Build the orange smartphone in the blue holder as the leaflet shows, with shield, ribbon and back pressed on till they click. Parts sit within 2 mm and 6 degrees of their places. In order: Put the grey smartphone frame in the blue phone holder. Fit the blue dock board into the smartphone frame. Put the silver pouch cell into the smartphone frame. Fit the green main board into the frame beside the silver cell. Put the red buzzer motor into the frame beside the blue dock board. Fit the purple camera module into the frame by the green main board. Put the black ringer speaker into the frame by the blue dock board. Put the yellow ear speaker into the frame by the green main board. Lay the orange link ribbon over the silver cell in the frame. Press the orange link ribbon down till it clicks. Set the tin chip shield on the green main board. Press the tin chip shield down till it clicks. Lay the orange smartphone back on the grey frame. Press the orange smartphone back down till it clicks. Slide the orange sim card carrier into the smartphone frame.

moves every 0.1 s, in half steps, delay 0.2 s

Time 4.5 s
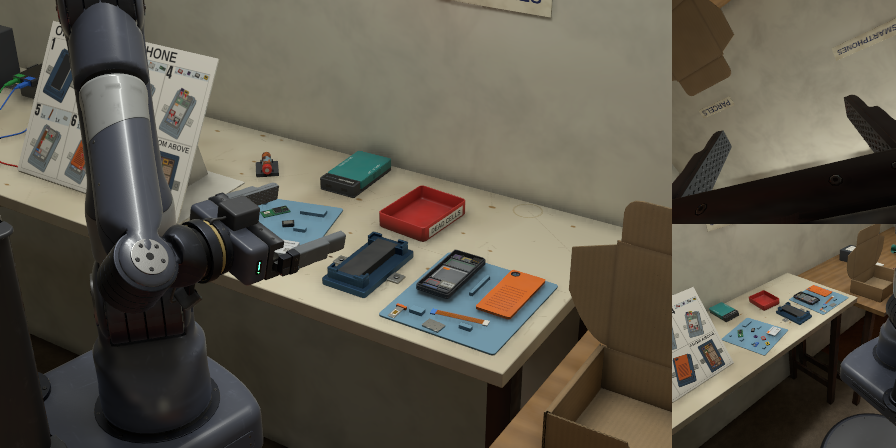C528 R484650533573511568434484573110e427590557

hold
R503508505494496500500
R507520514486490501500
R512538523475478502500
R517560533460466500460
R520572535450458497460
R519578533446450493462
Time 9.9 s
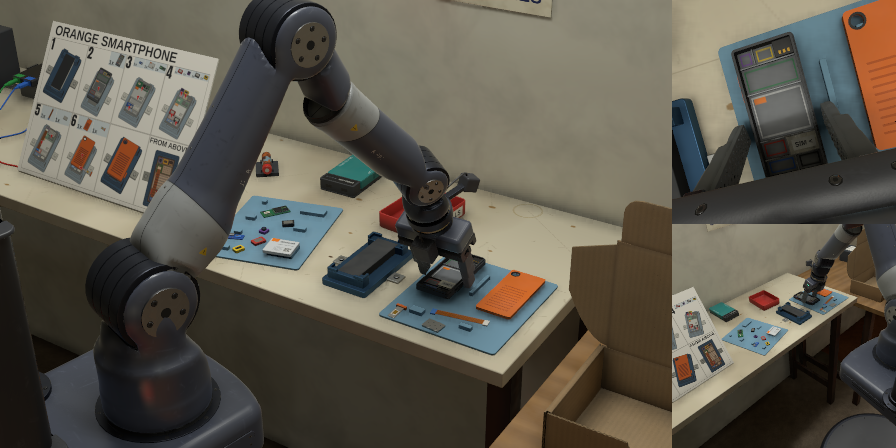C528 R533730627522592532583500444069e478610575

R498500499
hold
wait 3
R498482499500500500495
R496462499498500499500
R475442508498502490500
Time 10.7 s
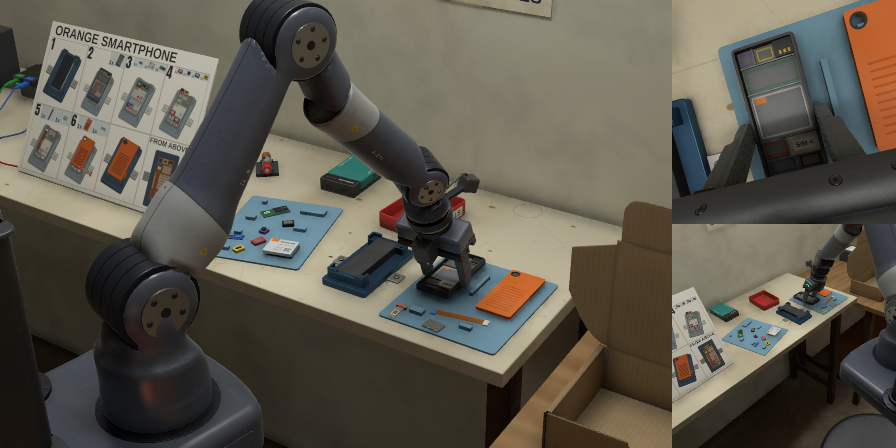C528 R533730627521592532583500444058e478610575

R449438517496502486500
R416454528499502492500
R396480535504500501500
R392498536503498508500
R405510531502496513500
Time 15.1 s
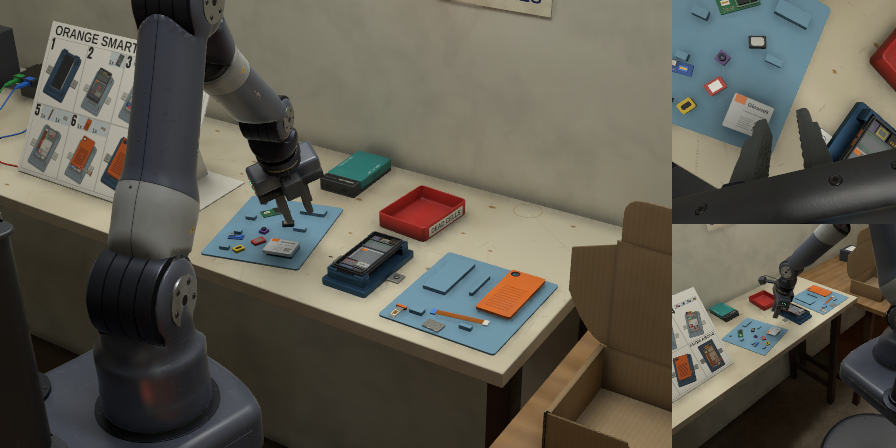C528 R471715656514591539588471538026e445598579

R433508532464434493500
R441516526456444499500
R445526521455452503500
R459532514464462506500
R479536506480476504500
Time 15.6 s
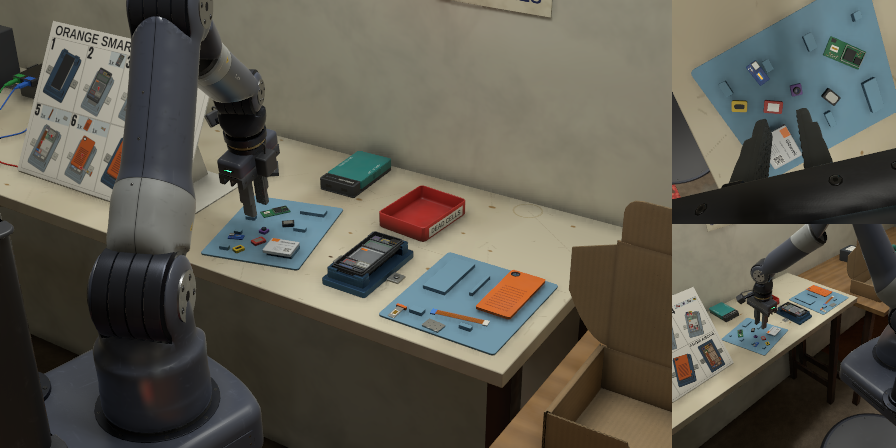C528 R453718666504599515546485588026e441604590

R493532499492488503500
R497520497
R500510497500500500500
hold
hold
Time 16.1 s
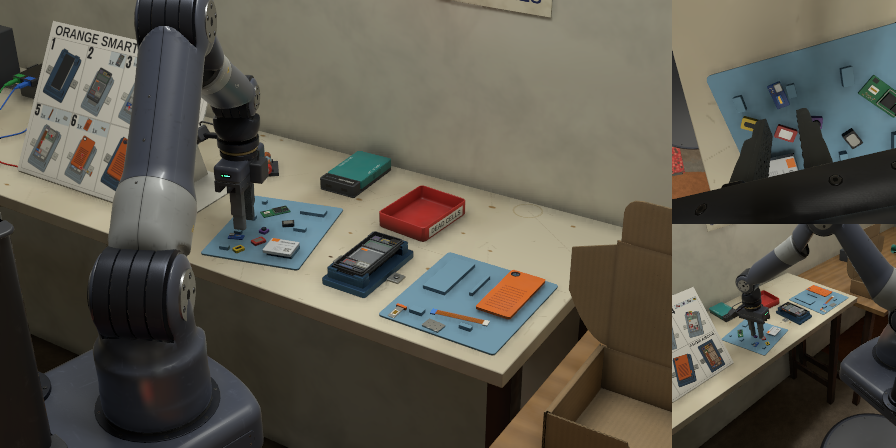C528 R448726667500600501531500595026e440613602

hold
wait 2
R497508497500514500500
R494518495501528498500
R495524496501520498500
R498524499500506500500
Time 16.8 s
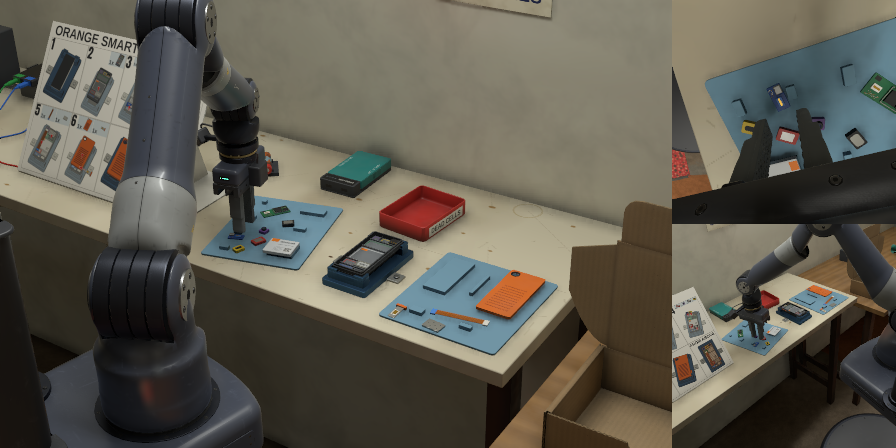C528 R448728667500600501538499592026e440614602

R501520498
R501510498
R500504497
hold
R500500497
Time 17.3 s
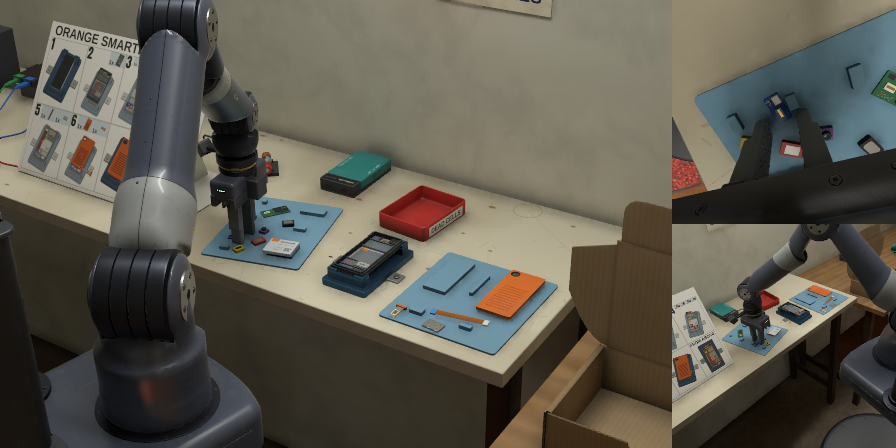C528 R448733667500600501543499590026e440616605

R500500497500500500485
hold
hold
hold
hold
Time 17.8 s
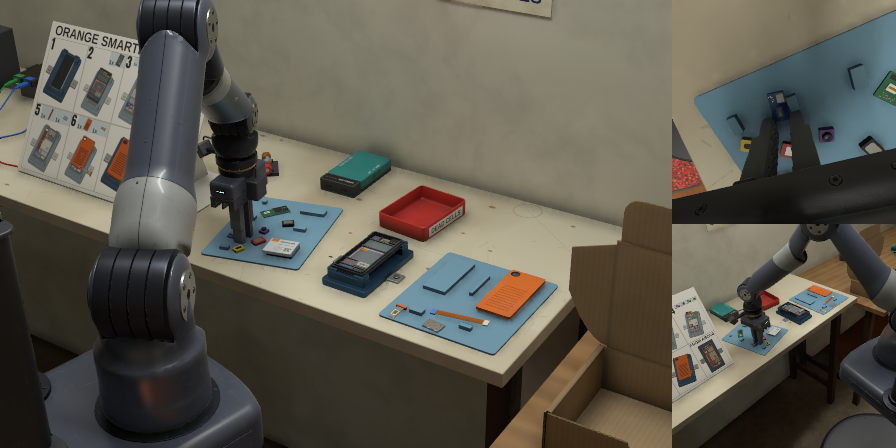C528 R448733667500600501543499590014e440617605

R501498498500500500497
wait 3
R500480497500502500500
R501460498503510500500
R505446497516532500500
R515444492527556499500
R525448487536570502500
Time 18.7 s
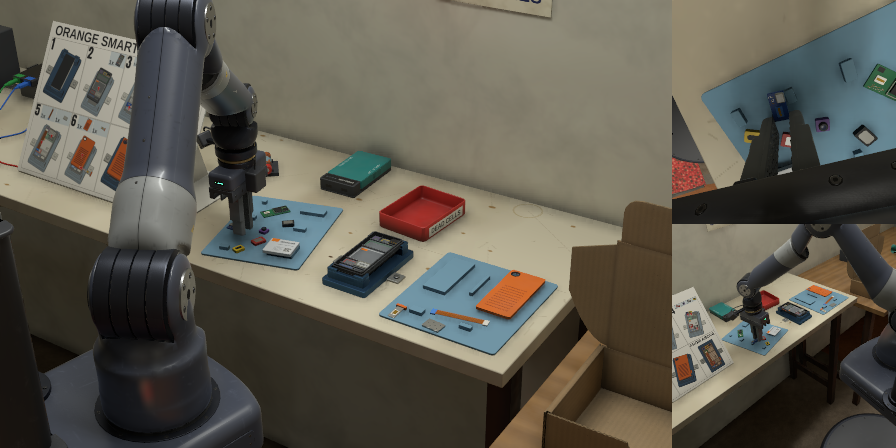C528 R448728667501600503549497587013e439614603

R533460483540576505500
R538472477539578513500
R541480474534578516500
R540488471524580521500
R539494470515582526500
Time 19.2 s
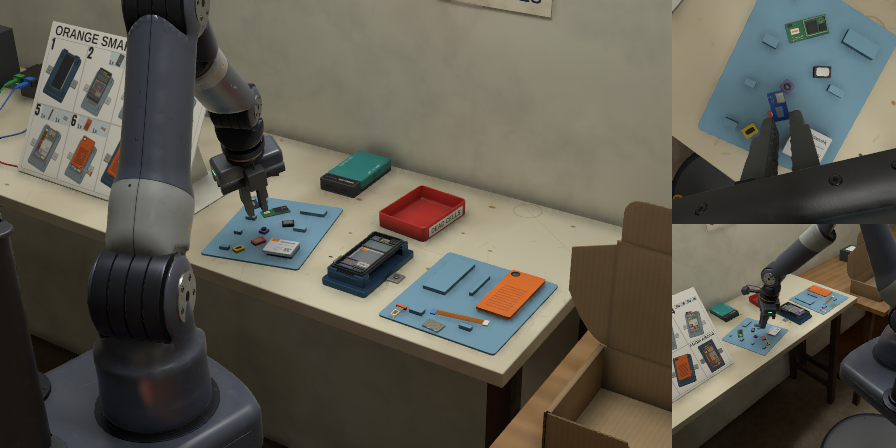C528 R456717663507594534593482532013e440602586

R539498467509582529500
R540500466508584531500
R539498467509584529500
R537498469509582529500
R537500466509582529500
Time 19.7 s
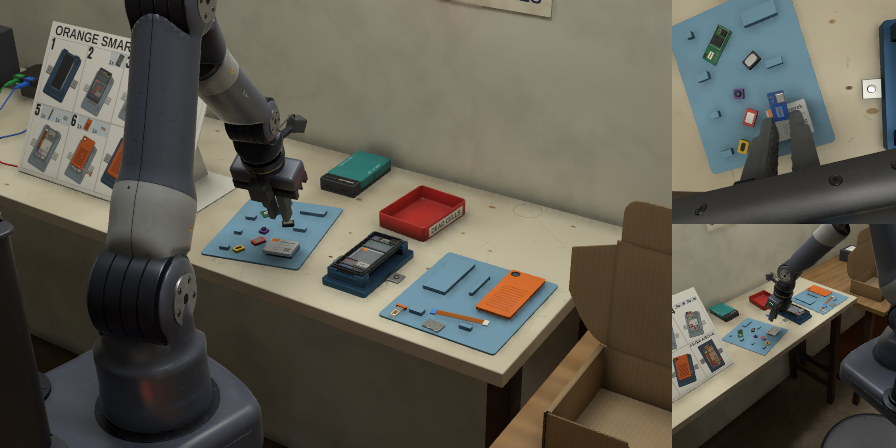C528 R467716655512591539589507455013e443598579

R539500467508582528500
R538500464501582530500
R538502462492582530500
R538502459480580530500
R538504456472578529500
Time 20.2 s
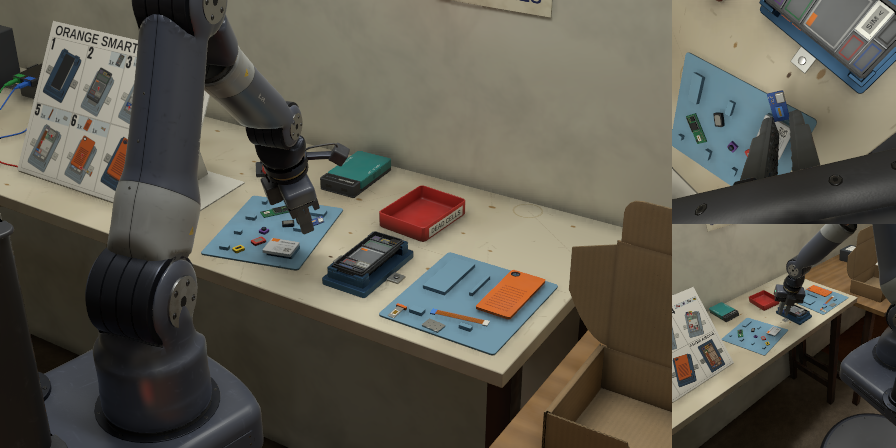C528 R477716646514594532527528408013e446597576

R538510456471572525500
R537516458473566519500
R526522470481550513500
R513526482492530506500
R505524491497514500500
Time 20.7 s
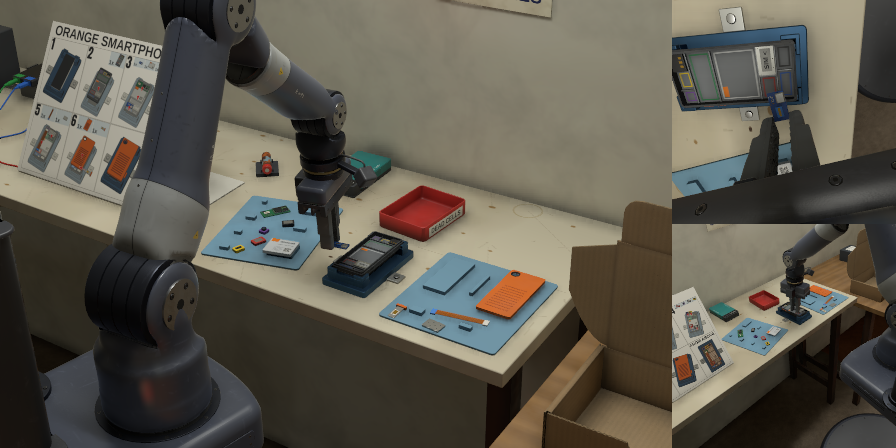C528 R488719635504600503458504409013e454601580

R503516497
R500506500500500500500
hold
hold
hold
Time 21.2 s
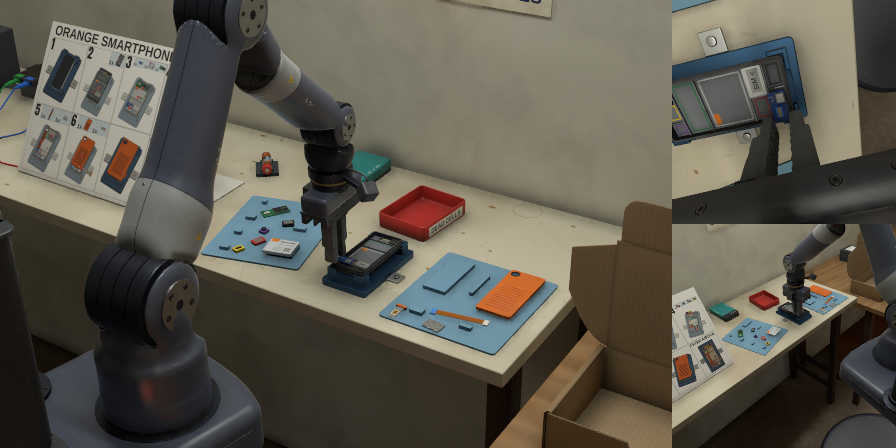C528 R489724634502600500450501414013e457604583

R500500497
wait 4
R500500497502500501500
R500502497
R500502497
R498502499
hold
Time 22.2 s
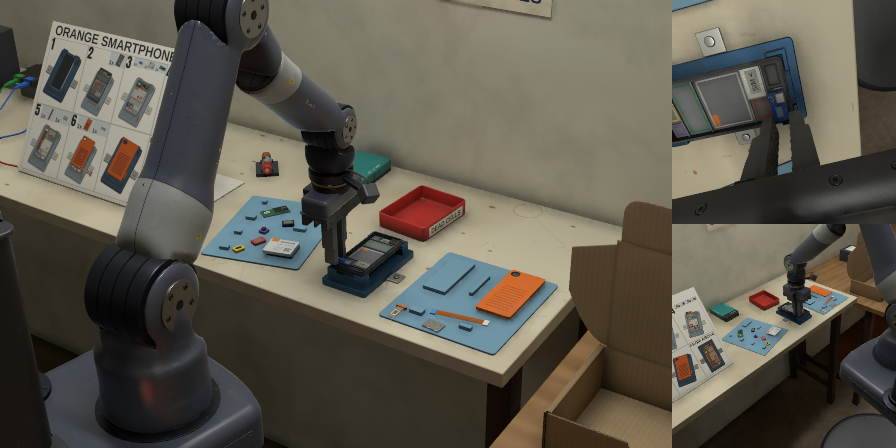C528 R489725633502600501450501414013e458604583

hold
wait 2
R501498498501500498505
hold
R500498497500500500500
hold
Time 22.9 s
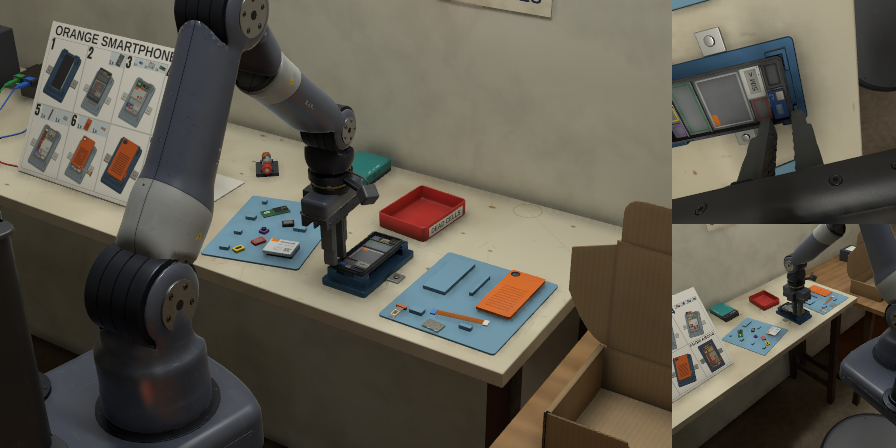C528 R489725634502600501450502414018e458604583

R498490499
R500470500
R490458515515498492500
R472460539541492480500
R447470562548486478534
